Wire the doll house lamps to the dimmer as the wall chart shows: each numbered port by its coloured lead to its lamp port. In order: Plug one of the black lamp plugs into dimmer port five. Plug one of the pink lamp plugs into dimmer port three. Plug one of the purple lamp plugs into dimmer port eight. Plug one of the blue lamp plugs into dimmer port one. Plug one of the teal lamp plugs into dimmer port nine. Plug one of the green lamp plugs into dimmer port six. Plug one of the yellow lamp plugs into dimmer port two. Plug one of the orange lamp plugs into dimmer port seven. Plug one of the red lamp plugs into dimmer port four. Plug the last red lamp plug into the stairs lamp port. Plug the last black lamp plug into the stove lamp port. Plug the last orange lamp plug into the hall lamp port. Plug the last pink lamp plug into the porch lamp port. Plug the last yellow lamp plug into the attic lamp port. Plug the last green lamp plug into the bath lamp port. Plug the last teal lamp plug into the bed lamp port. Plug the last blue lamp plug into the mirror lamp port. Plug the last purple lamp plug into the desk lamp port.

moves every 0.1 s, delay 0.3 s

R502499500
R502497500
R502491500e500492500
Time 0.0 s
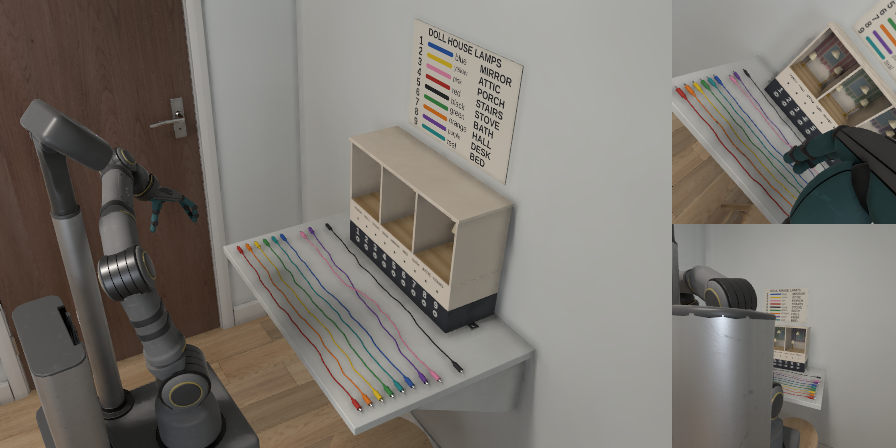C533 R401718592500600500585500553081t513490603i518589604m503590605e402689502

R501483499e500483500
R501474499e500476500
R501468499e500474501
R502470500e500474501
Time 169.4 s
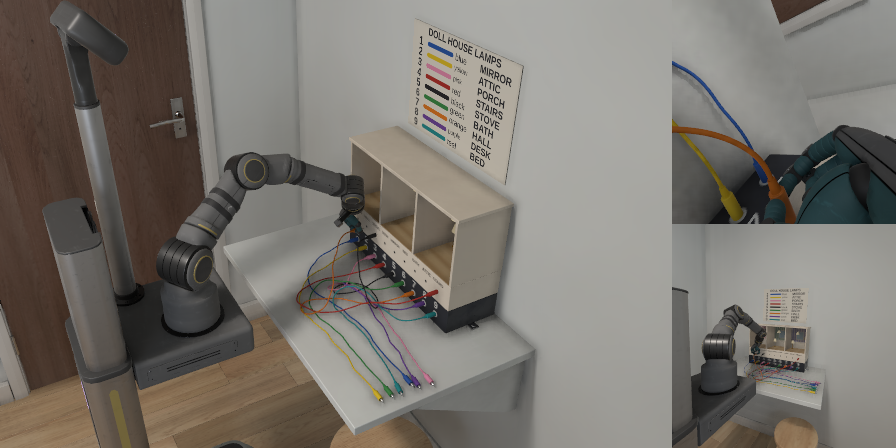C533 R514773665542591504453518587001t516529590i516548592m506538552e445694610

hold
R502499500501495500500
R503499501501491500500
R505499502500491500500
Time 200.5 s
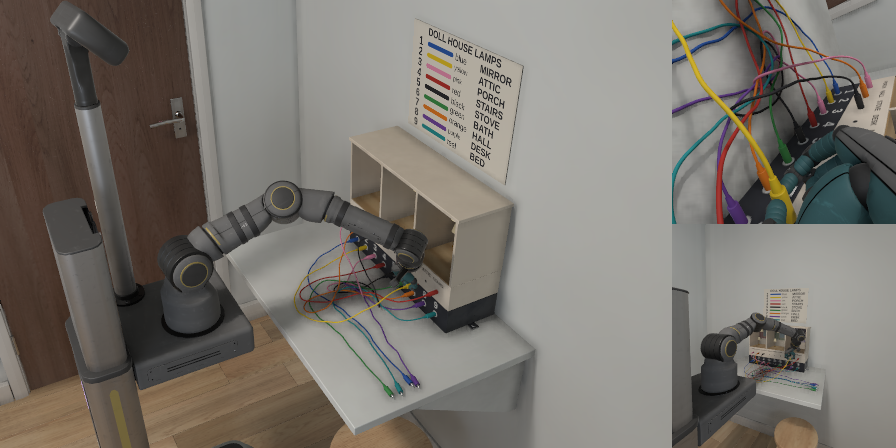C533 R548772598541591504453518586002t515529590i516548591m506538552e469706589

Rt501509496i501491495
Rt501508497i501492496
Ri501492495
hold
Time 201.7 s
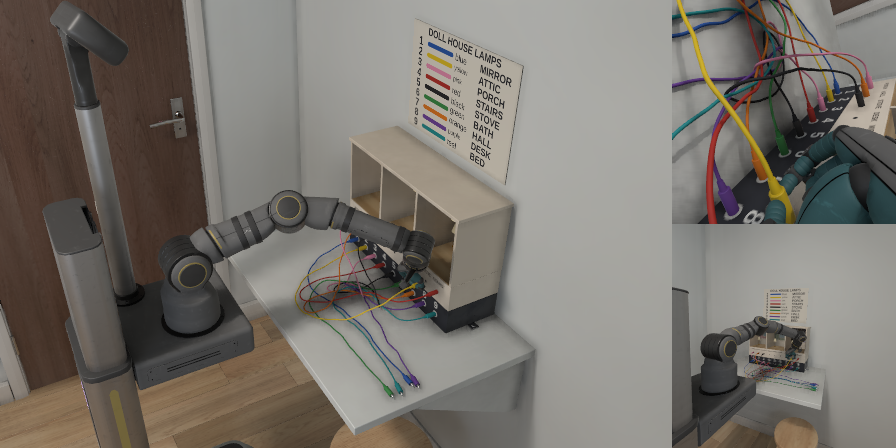C533 R551773600544589509448517583002t515528591i515548592m506538552e471709586

Rt501511495i502490494
Rt501512494i502488493
Rt501514492i503487491
Rt501516491i503485490
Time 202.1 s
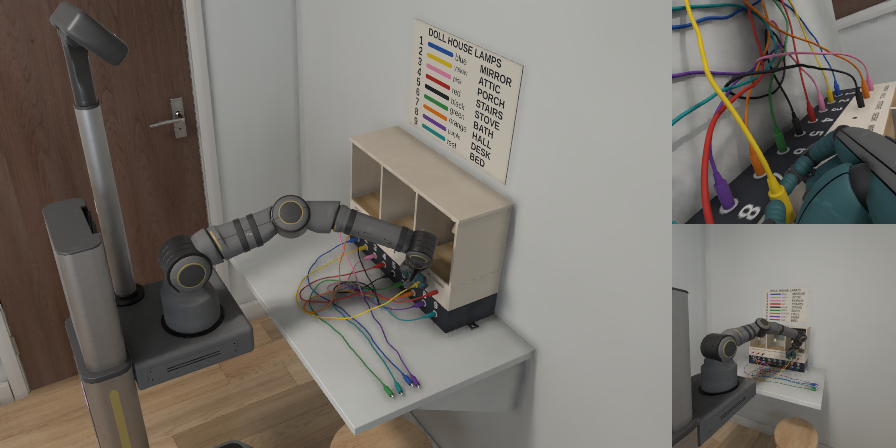C533 R553773601544589510446518582002t515529591i515548592m506538552e472711585

Rt501517490i502484489
Rt502517490
hold
R503499501
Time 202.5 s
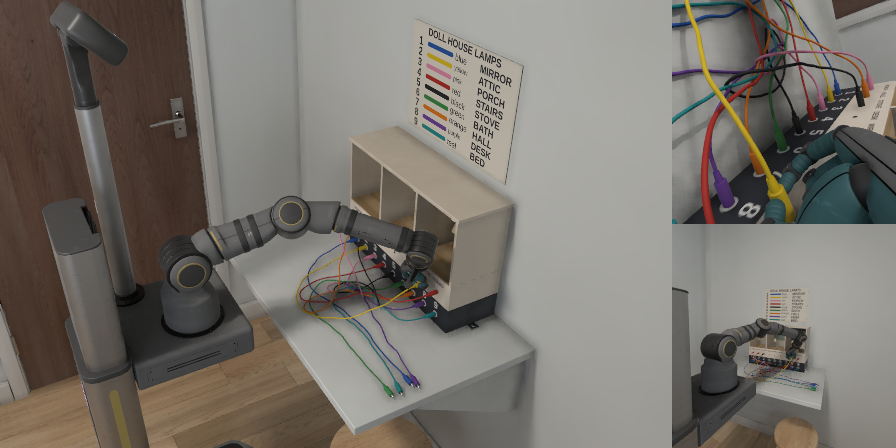C533 R553773601544589510446518582001t515529591i516548592m506538552e472711585

R506499502
R508499503501499499500
R510499504
R510499504
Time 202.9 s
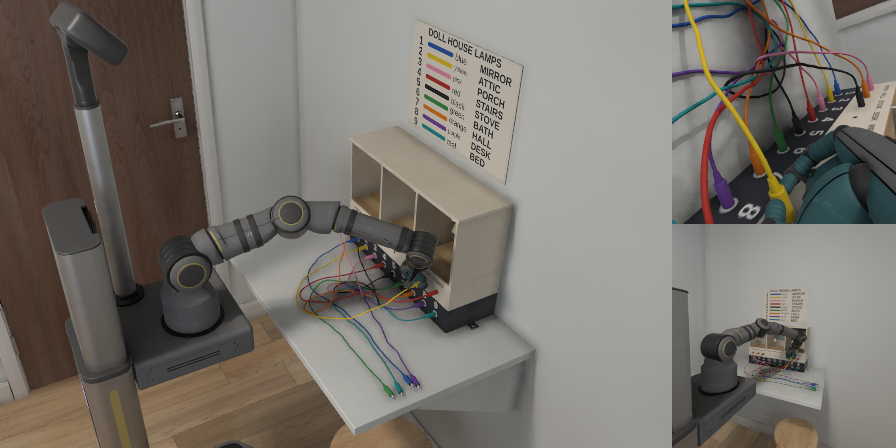C533 R553773601544589510446518582001t516529590i516548592m506538552e473711585

R511499505
R509499503500501500500
R508499501
R504499499
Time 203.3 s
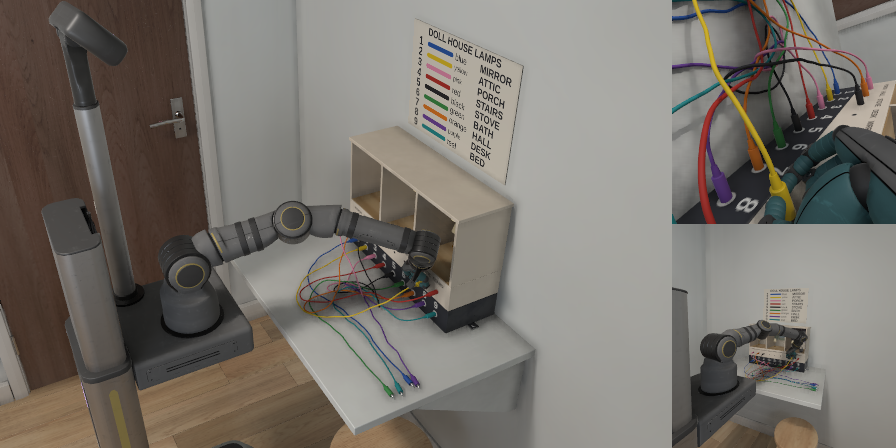C533 R555773602544589511445517582000t517530589i516548592m506538552e474714582

R498499498
R495499497
hold
hold
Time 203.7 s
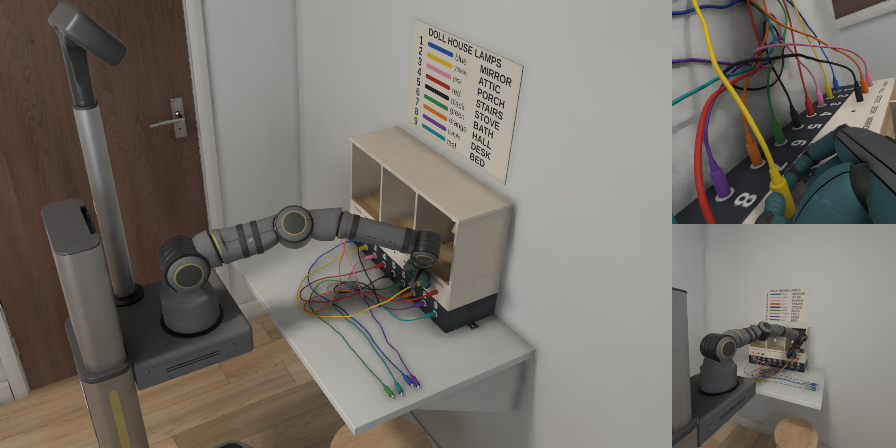C533 R555773602545589511446517582000t518531589i515549592m506538552e474714583

hold
hold
Rt501510494i503488493
Rt500502499i500497499
Rt500499500i500501500
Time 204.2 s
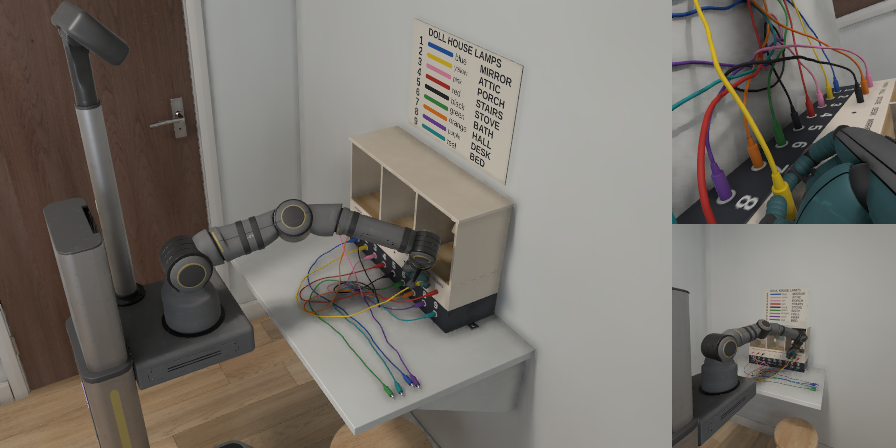C533 R555773602545589511446517582000t516531589i515549592m506538552e473712584

Rt500499500i500501500
Rt500498500i500501499
Rt501498500i500502499
Rt501496500i500504499
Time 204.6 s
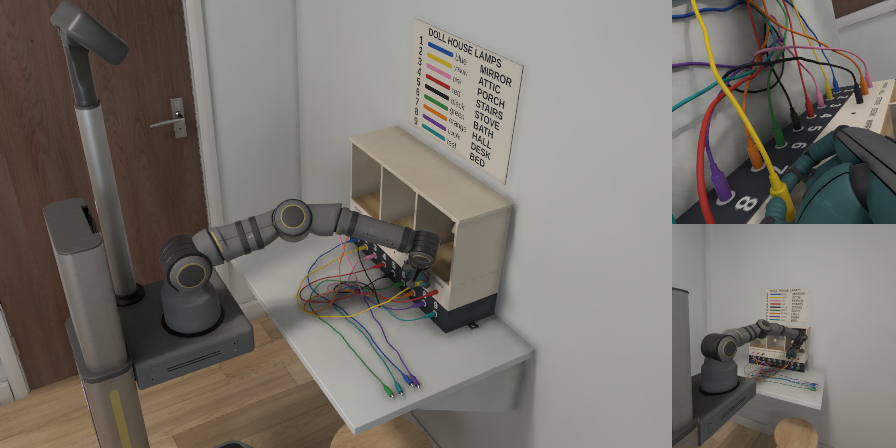C533 R554773602545589511446517582003t516529590i515551593m506538552e473712584

Rt500497500
Rm500499502
Rt499499500m500499505
Rt499499501
Rt499499501m500500505
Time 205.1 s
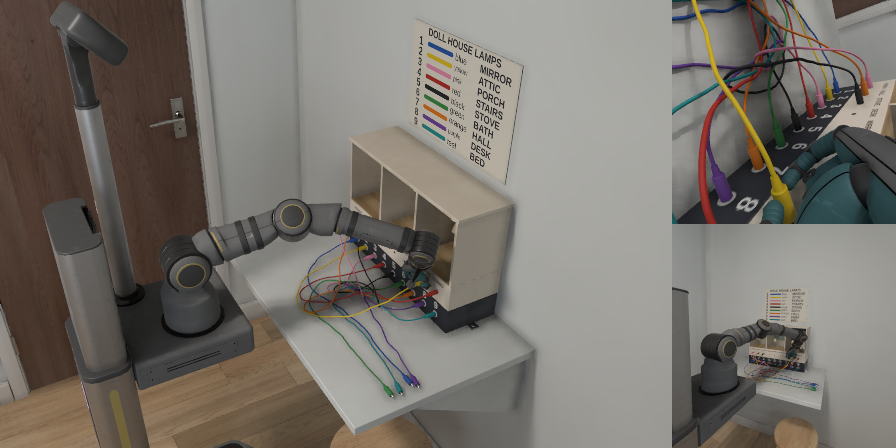C533 R554773601545589511446517582008t516525590i515555592m506538552e473712584

Rm500500505
Rt499500500m500500505
hold
hold
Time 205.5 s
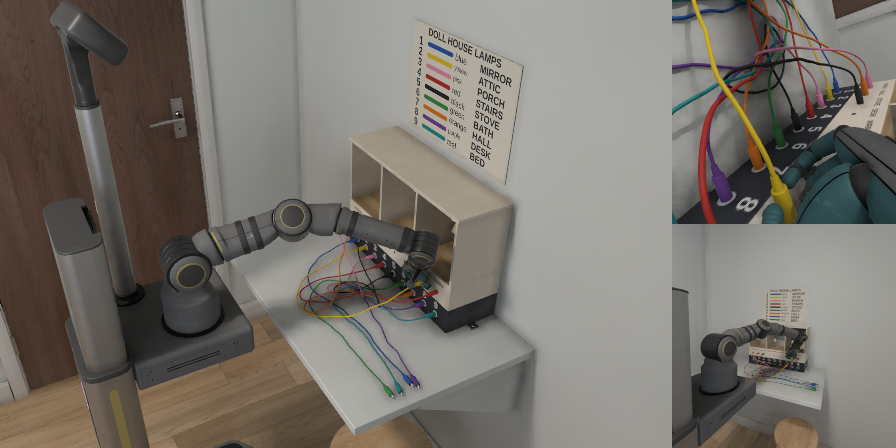C533 R554773601545589511446517582009t515524591i515555592m506537558e473712584

R494488495500502500500
R488477489501505499500
R482472480502511498500
R478477473504516497500
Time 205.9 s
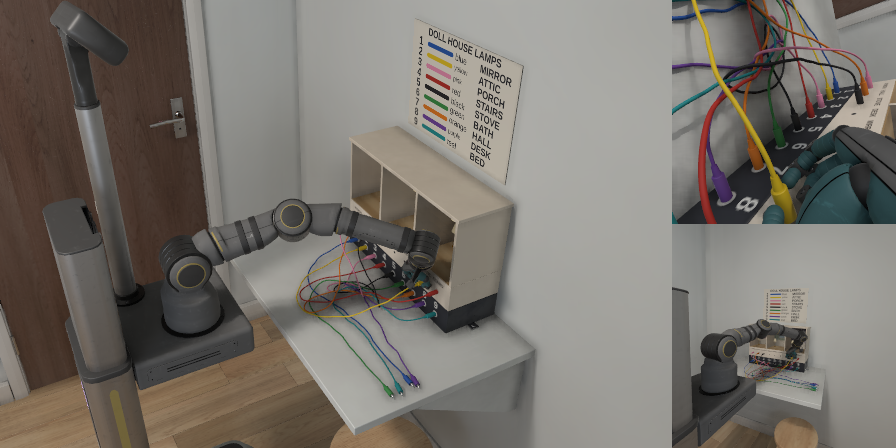C533 R554773601545589511446517582009t515524590i515555592m506537562e473711584

R477484468504520497500e474462513
R478490466505522497500
R480494466504523497500
R481498466505523496500
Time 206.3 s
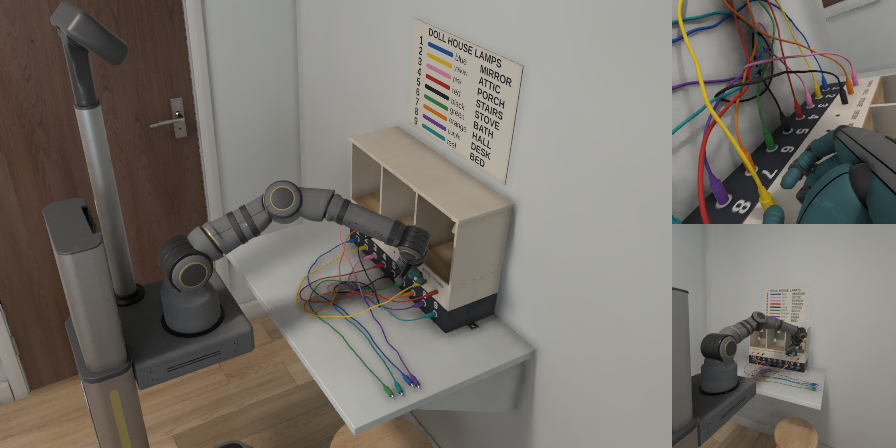C533 R548764594549587507459516590009t515524590i515555592m506537562e465696589

R483502467504523496500
R485505467504523496500
R487507467504522497500
R487509466505522497500
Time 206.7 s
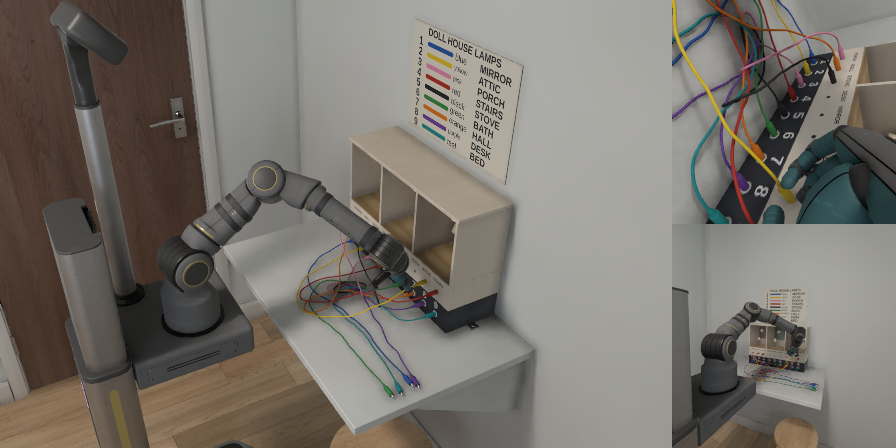C533 R541762582554584498486512598009t515524590i515555592m506537562e457687590

R488510467505522496500
R488510467505523496500
R488510467504523496500
R488510467504523496500e498498498
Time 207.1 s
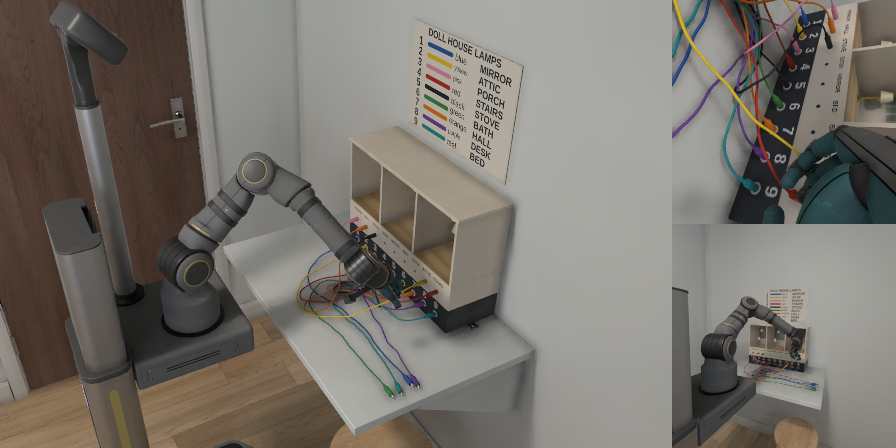C533 R536765570556582488513506599009t515524590i515555592m506537562e454683588

R488510467504523496500e500500499
R488510467505522496500
R489510467505522496500
R490512467505523496500
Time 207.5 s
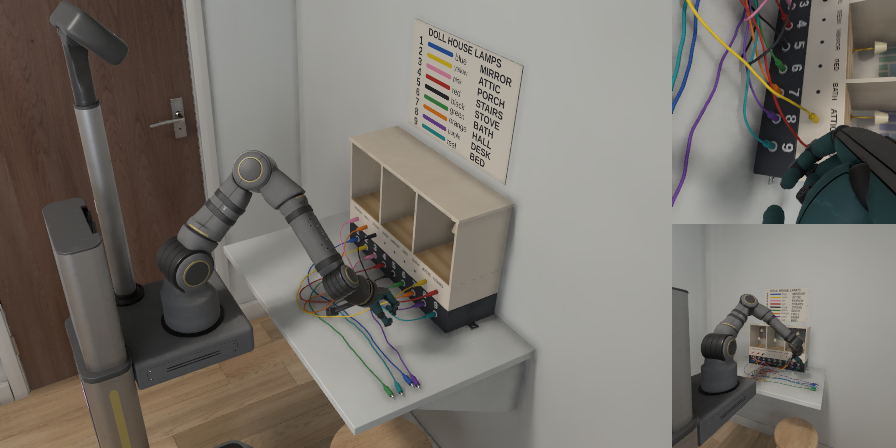C533 R531769557554580475544498590009t515524590i515555592m506537562e453682587

R493515468504523496500
R495519467504523496500
R499524467504522496500
R503530468505522496500
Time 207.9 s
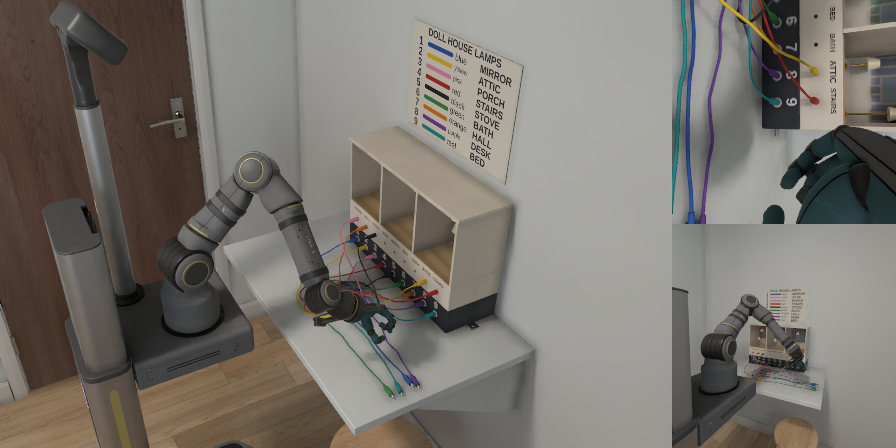C533 R528772546551579467564491577009t515524590i515555592m506537562e455683586

R507532472504520496500e525532500
R509531477503517497500e522531500
R507521486502510498500e514522500
R504511494501505499500
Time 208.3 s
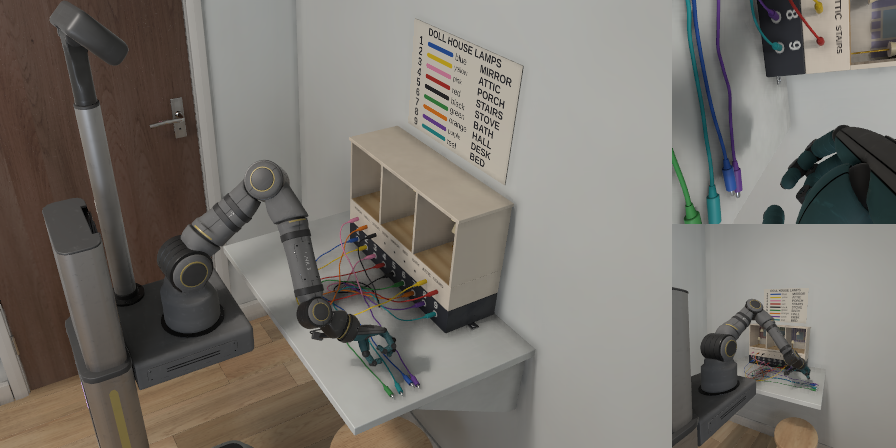C533 R528783533544579458583483554009t515524590i515555592m506537562e463691585

hold
R500500500
hold
R500501500
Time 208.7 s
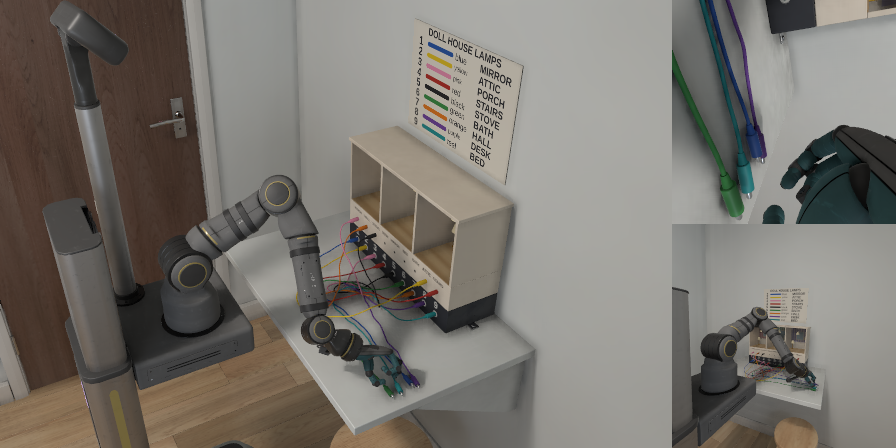C533 R529788530541579455587481545009t515524590i515555592m506537562e467697585

R499509502
R498518504
R497521503
R496519501499499502500
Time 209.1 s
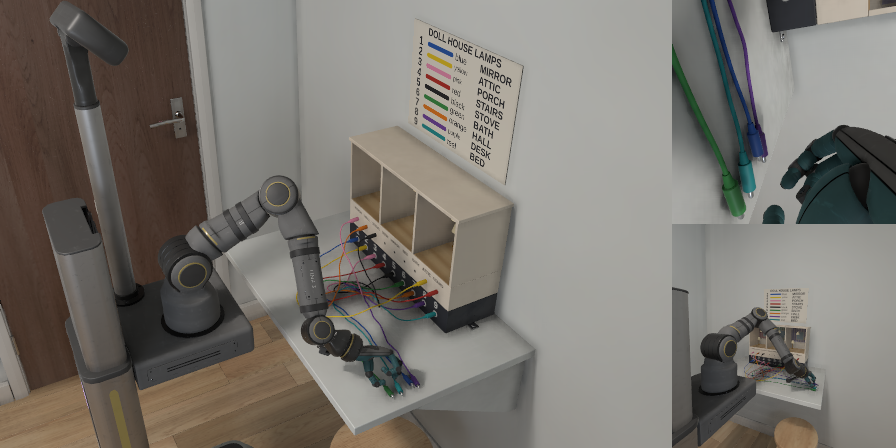C533 R529790530541579455587481545009t515524590i515555592m506537562e467697585

R495512498496499506500
R494508497494500510500
R494506497494500512500
R496505498494500512500i500499500
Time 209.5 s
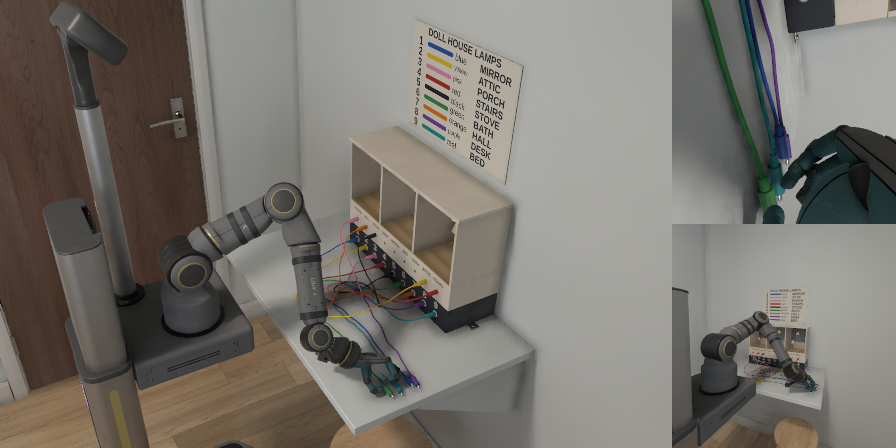C533 R528795530539580454587484546009t515524590i515555592m506537562e469702585

R498503498496500508500
hold
Rt500499501
hold
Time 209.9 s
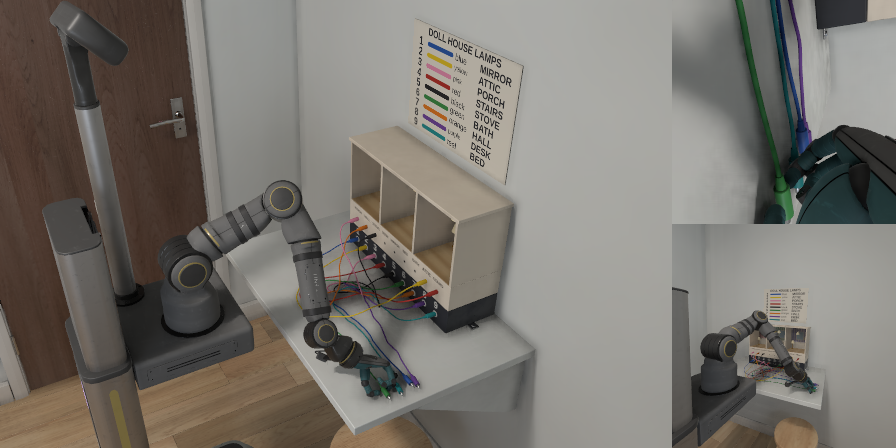C533 R526797529528581448588499547008t514525590i515555592m506537562e468700587

hold
hold
Rt500501500i500497500
Rt500504500i500495500
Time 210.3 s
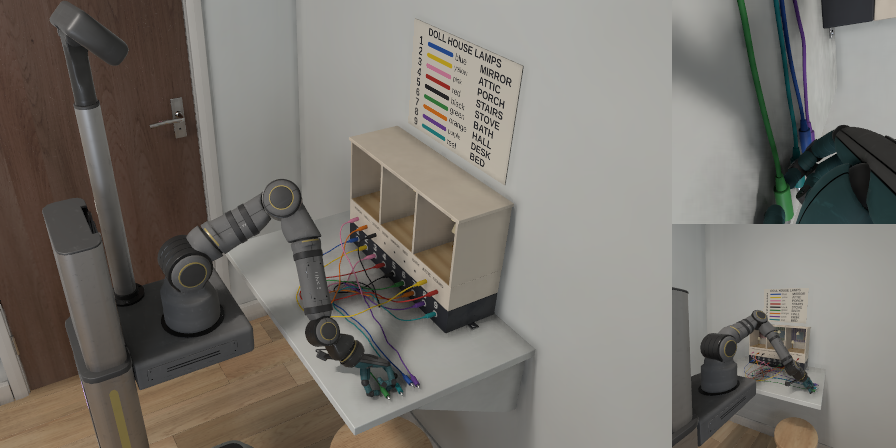C533 R526797529528581448588499547008t514525590i515555592m506537562e468700587

hold
Ri501495500
Ri501495500
Ri500499500
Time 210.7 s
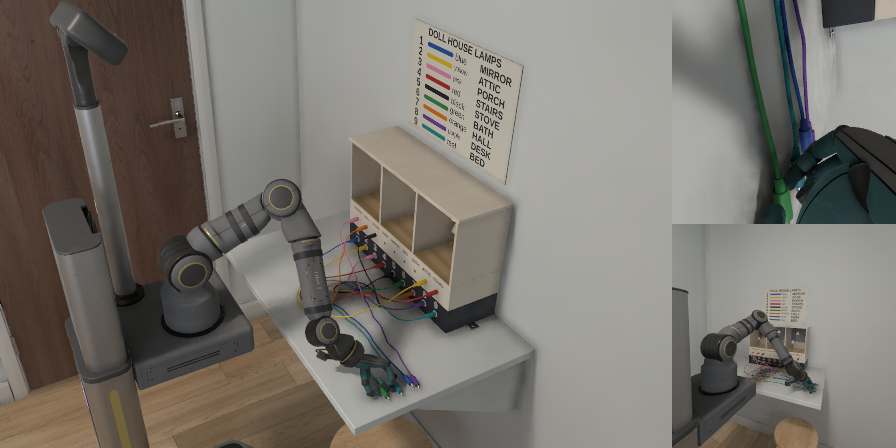C533 R526797529528581448588499547004t514527590i515552592m506537562e468700587

Rt501503497i501495497m500500499
Rt502510494i502490494m500500497
R500499500t502514491i503485490
R501487503500498501500t502514492i503486491m500500497
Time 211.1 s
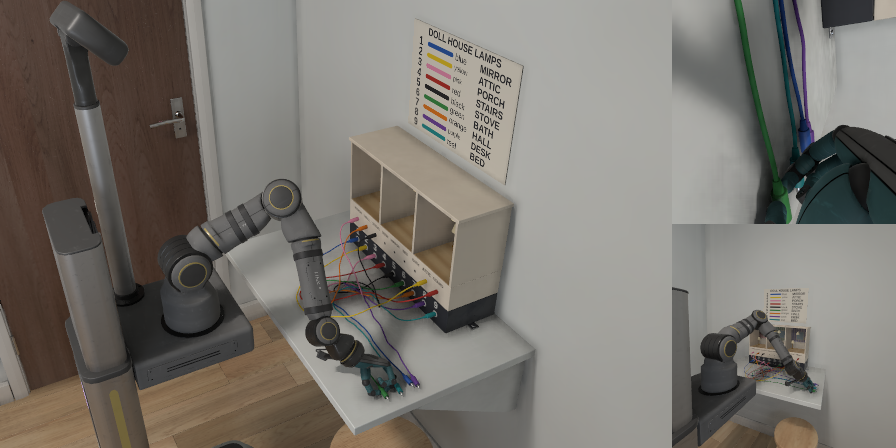C533 R526797529528581448588499547002t514528590i515550591m506537562e468700587

R502473507500495501500t502514493i503486493m500500497
R505461516500489502500t501510495i501490495e481466496
R507457524501483503500t501507497i502493497m500500497e477463494
R508460530500478504500t501508496i502492496
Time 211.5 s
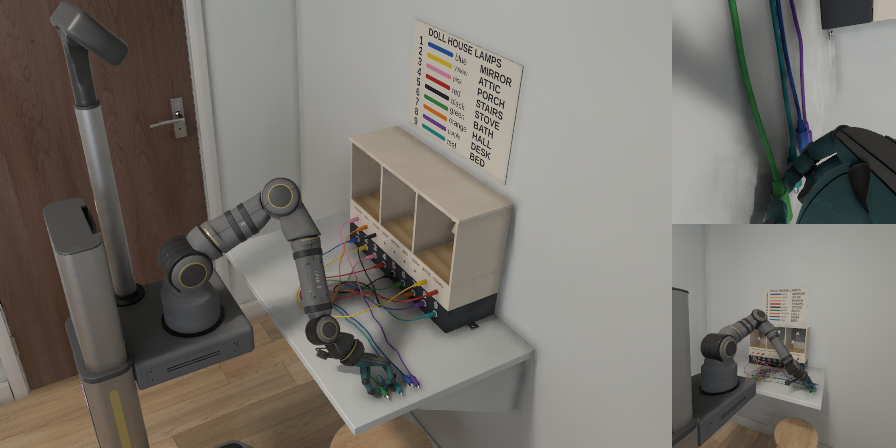C533 R526793530528581449587500549002t515529590i515549591m506537558e466696586

R506466533500477504500t501509495i502491495m500500498
R504474535499477504500t501511494i501489494m500500498
R502480536499477505500t501513493i501488493m500500498
R500485537499477505500t501512494
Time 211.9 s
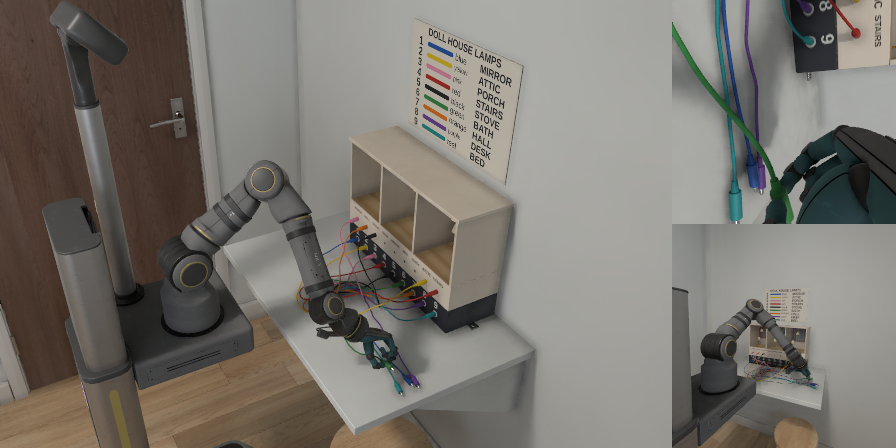C533 R529780540536582456574503568001t515529590i516548591m506537555e458684584

R499487537499477505500t502512493m500501498
R499488537499477504500t503511495i499489493
R499489537498477504500t503506498i498493496
R499490537498477504500t503505498e494499506
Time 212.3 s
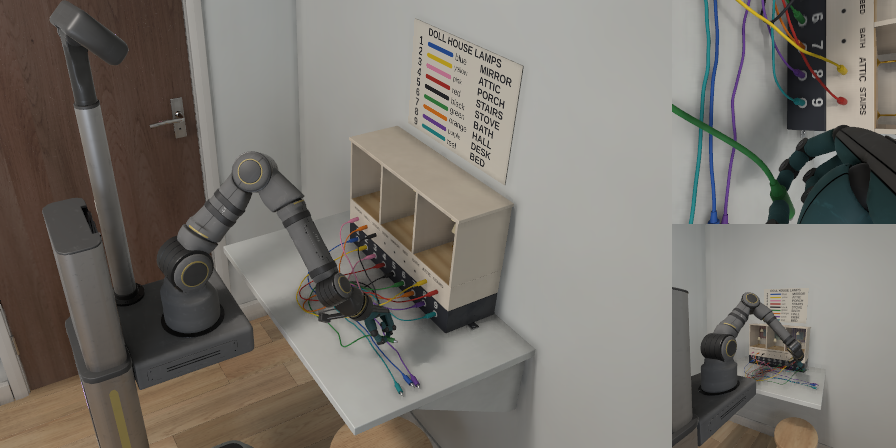C533 R529773555543584467549509587000t513530589i519548592m506538553e453679584

R499489538498476505500i499493496e496501507
R499489538499477505500e497501507
R499489537499477505500
R499490537499477504500
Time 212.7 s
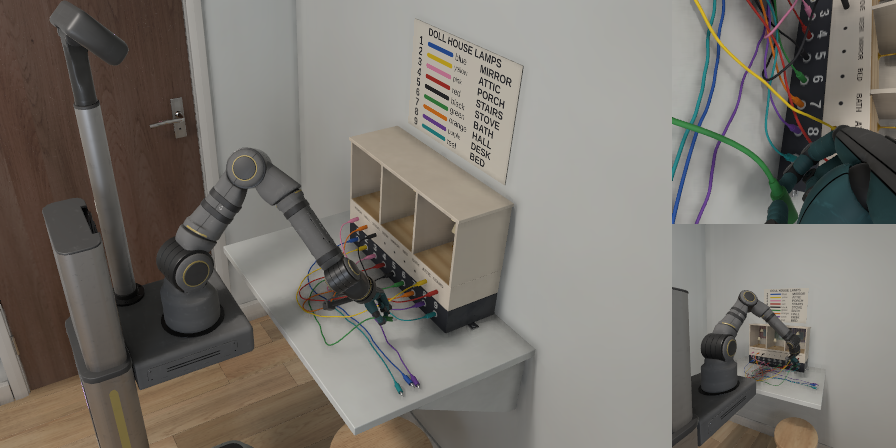C533 R529769569547586478521513597002t515529590i515548592m506538552e450678585

R500490537498477504500
R500490538498477504500
R502491539498477504500
R507496541498477504500
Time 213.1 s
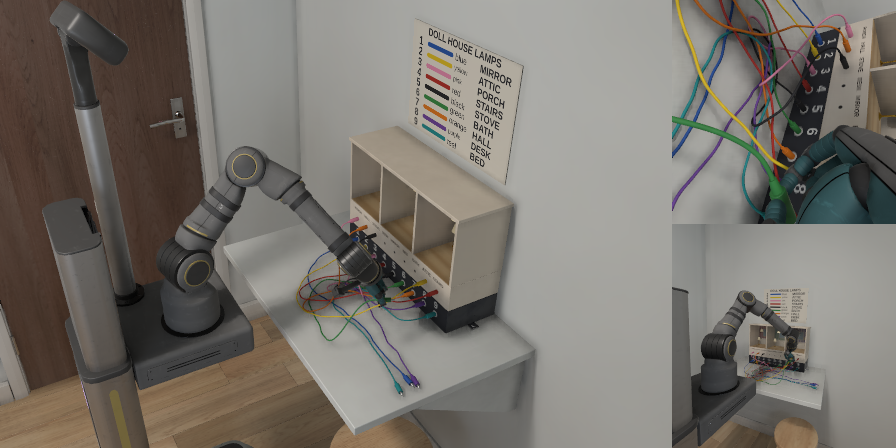C533 R529766581547587488497515599002t515528590i515548591m506538552e450679587

R513502542498478504500t501508496
R521510540499482503500t501510495i502491495
R526517537499486502500t501511494i502490493
R527520532499490501500t502513493i503488492
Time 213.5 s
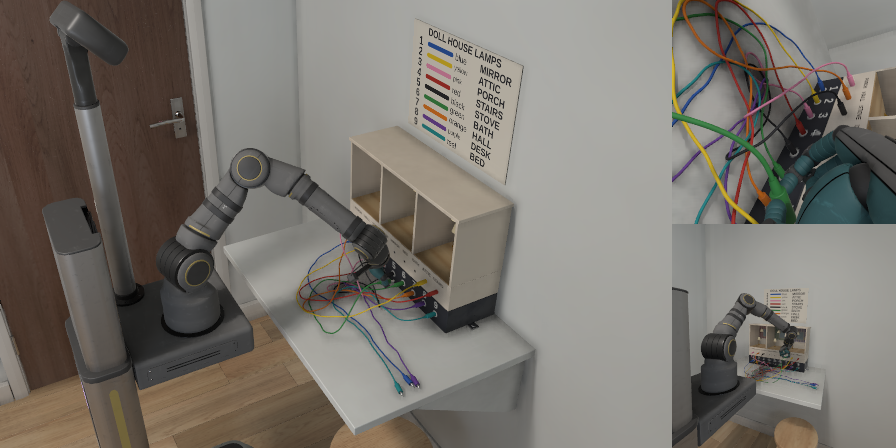C533 R531764595544590498469517593002t515528590i515548591m506538552e453683591

R526520527499492500500t502514492i502487491
R521514519500495500500t502516491i503485490
R515509512
R509504505t502517491i504484490
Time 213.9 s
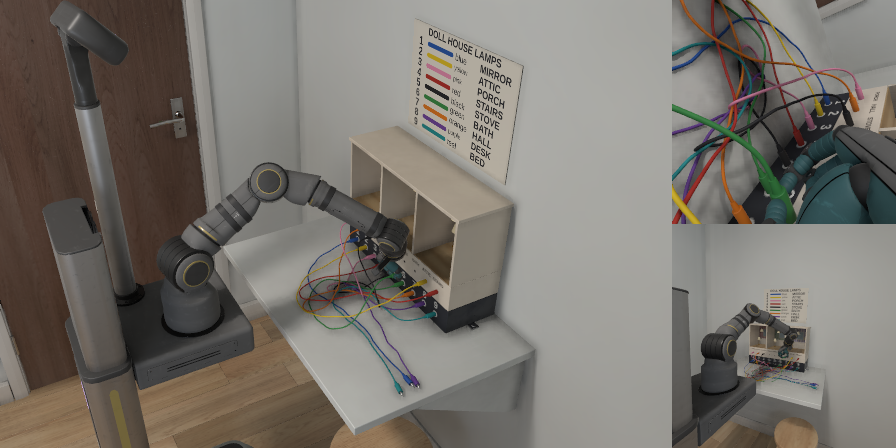C533 R540771607542591503455518587002t516529590i515548591m506538552e462695593

R504501502
Rt501513494i503488493
Rt501508496i502492495
Rt500508497i501492496
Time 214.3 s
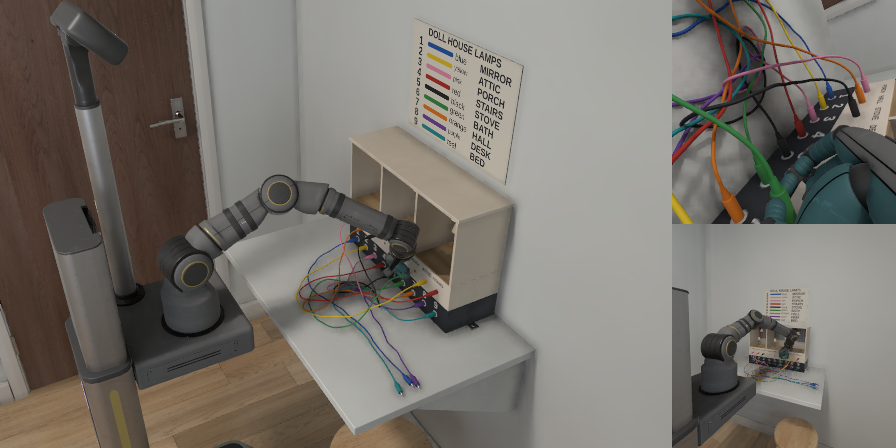C533 R544773610542591504453517586001t516529590i515548591m506538552e465700592

R500499500500499500500
R502499500500495500500t500508496
R504500501500491499500
R505500501500491499500
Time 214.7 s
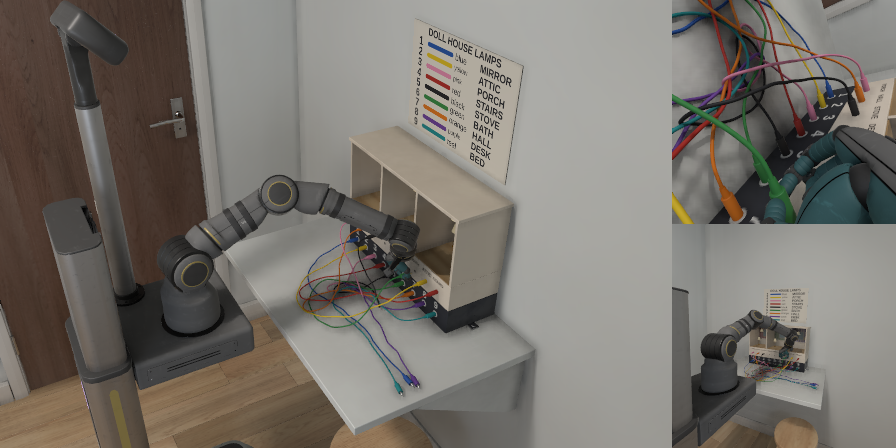C533 R544773611542591505452517586002t515529591i515548592m506538552e465700592

R506500502500493500500
R506499502500496500500
R507500503
hold
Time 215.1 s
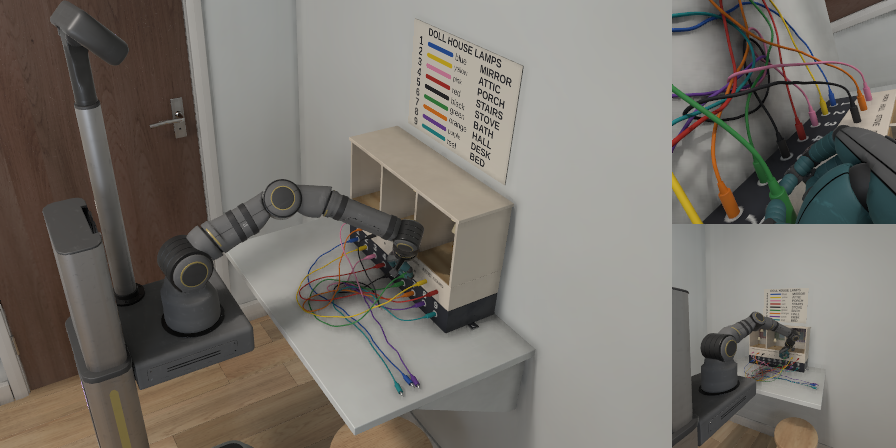C533 R545773611542590509444518581002t515529590i515548592m506538552e467703591

Rt500509496i502491495
Rt500511495i502490494
Rt500512494i502488493
Rt501514492i503487491
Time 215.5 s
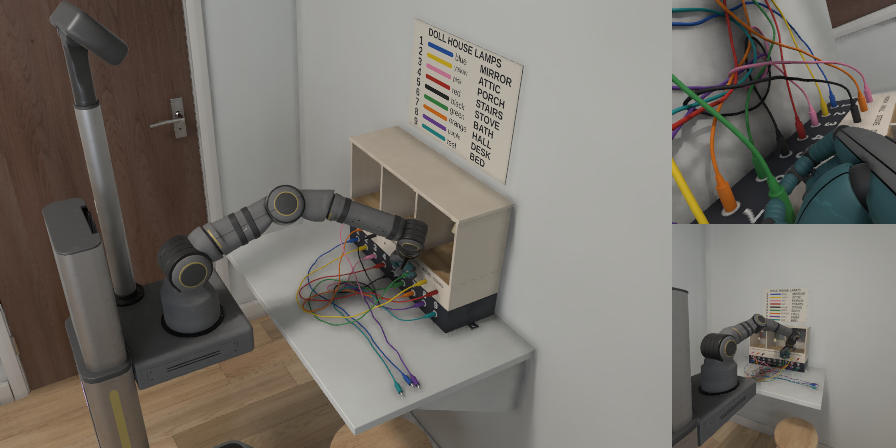C533 R547773612542590509443518580002t516529590i515548592m506538552e469705590

R502499501t501516491i503485490
R504499502500499500500t501517490i502484489
R506499503500498500500
R508499504
R509499505
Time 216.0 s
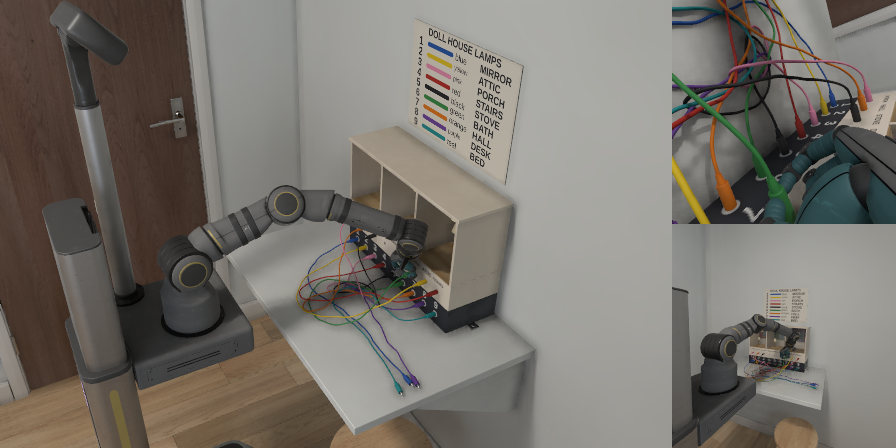C533 R547773612542590509443518580001t516529590i516548592m506538552e469706590

R510499505
R511499504
R509499502
R508499501
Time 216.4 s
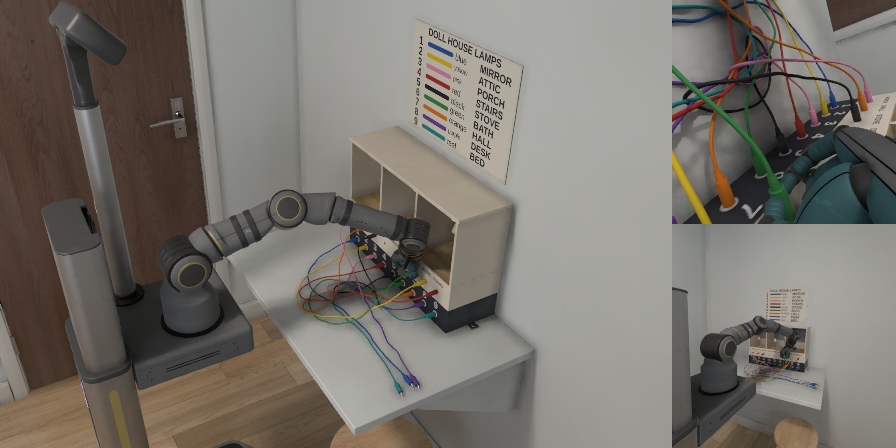C533 R549773613541591510442518579001t517530590i516548592m506538552e471709588

R502499499
R497500497
R496500497
hold
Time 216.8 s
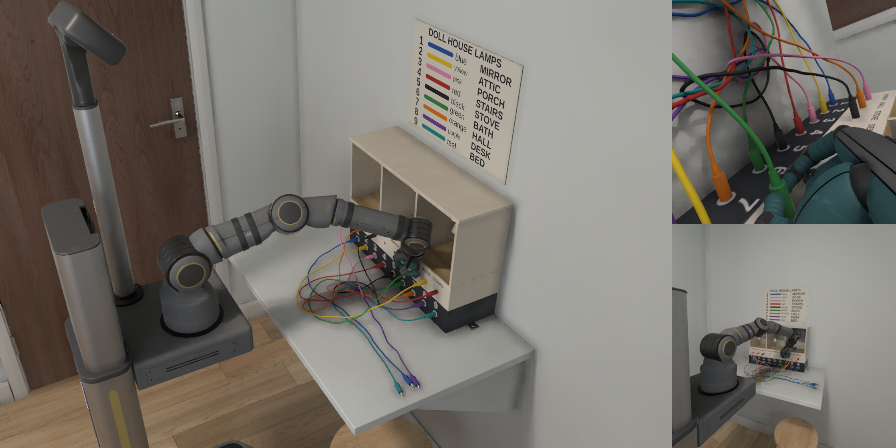C533 R549773613541591510442518579000t519531589i516549592m506538552e471710587

Rt500513492i503485490
Rt501514491i504484489
Rt501515490i504483489
Rt501512493i503487492
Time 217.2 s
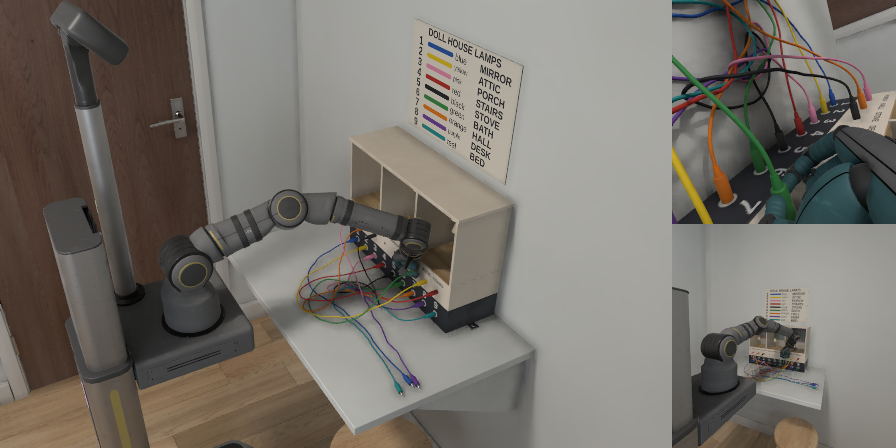C533 R548773613542590510442518579000t516531590i515549592m506538552e470707589

Rt500504498i501495498
Rt500499500i500501500
Rt500499500
Rt500498500i500502499
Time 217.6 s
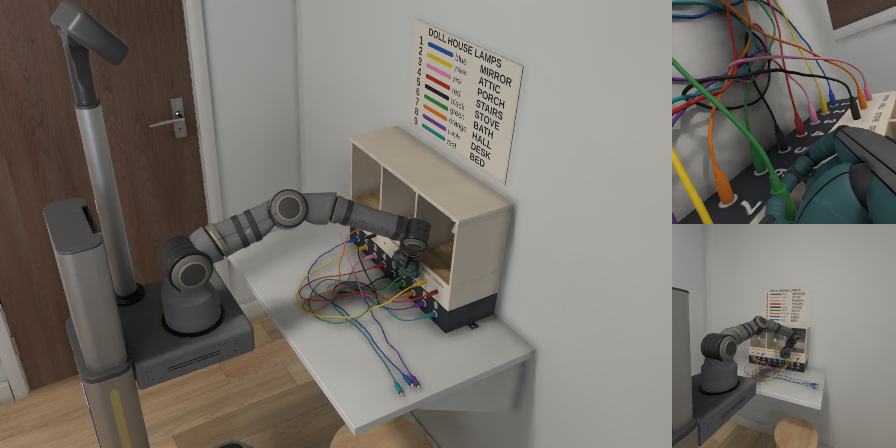C533 R548773613541590510442518579001t516530590i515549592m506538552e470707589

Rt500498500i500502499
Rt500495501i500504499m500500502
Rt499496501i499504500m500499505
Ri500503500m500500506
Rt499499500i500501500
Rm499500505
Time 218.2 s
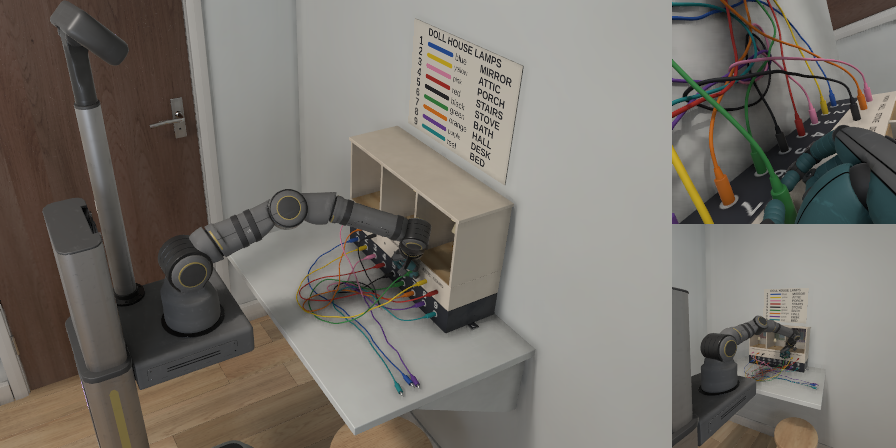C533 R548773612541590510442518579007t516526590i515553591m506538553e470707589

hold
Rm500499503
Rm500499502
hold
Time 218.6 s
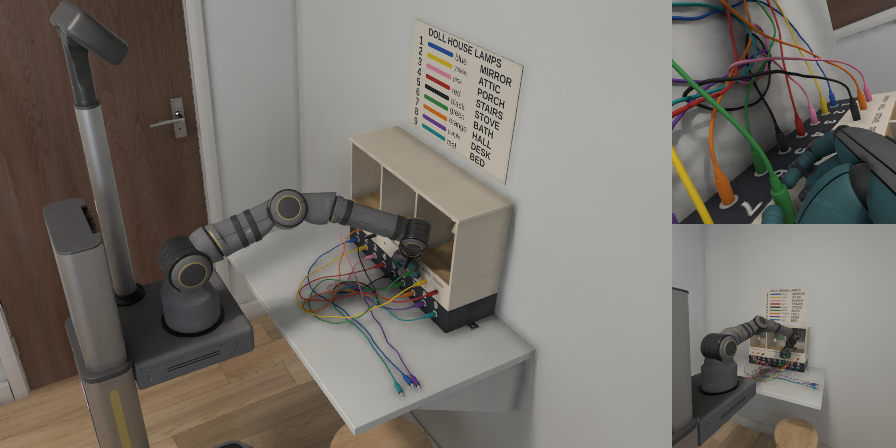C533 R548773612542590510442518579010t515524591i515555592m505537560e470707589

Rm500500501
R499497499
R495488495501502500500
R490478490501505499500
R485475481502511498500
R482478474503516497500
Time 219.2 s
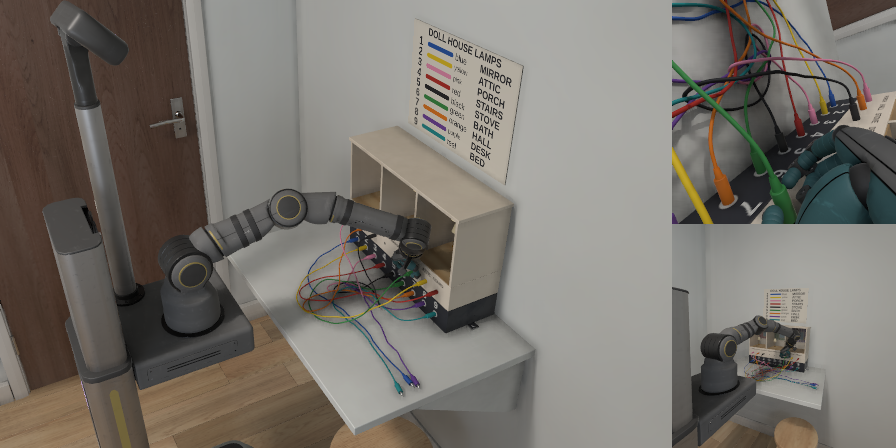C533 R548772612542590510442518580009t515524591i515555592m505537562e469706589

R482484469503520496500
R483489467503521496500
R485493468504522496500
R486496468504522496500
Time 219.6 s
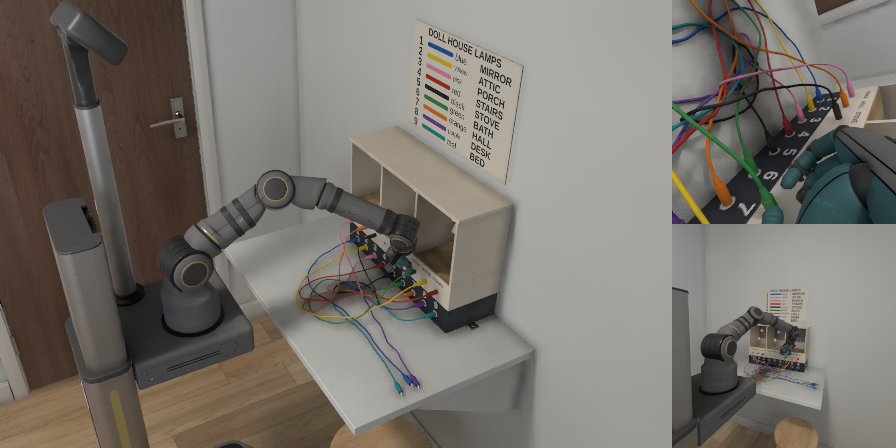C533 R542763603547588504461517590009t515524591i515555592m505537562e461692590

R489499468504522496500
R491502468503521496500
R493504468503522496500e488488496
R494506469504522496500
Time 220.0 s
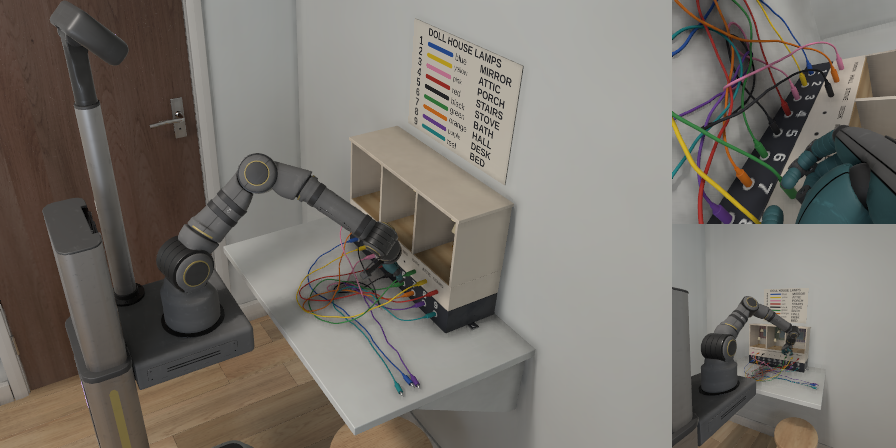C533 R537762593552586497484514598009t515524591i515555592m505537562e453682588

R495507469504522496500
R495508469504522496500
R495508469503522496500
R496508469503522496500
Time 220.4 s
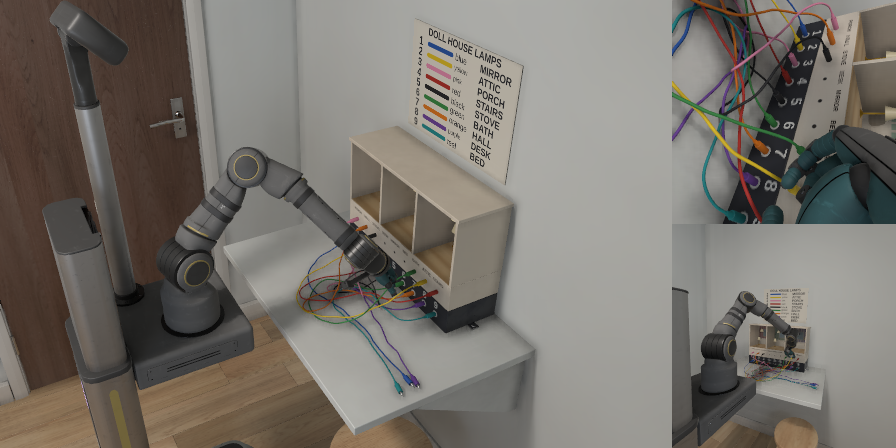C533 R535764581554583487510509599009t515524591i515555592m505537562e449678587

R496509469503522496500
R496509469504522496500
R496509469504522495500
R496508469504522495500
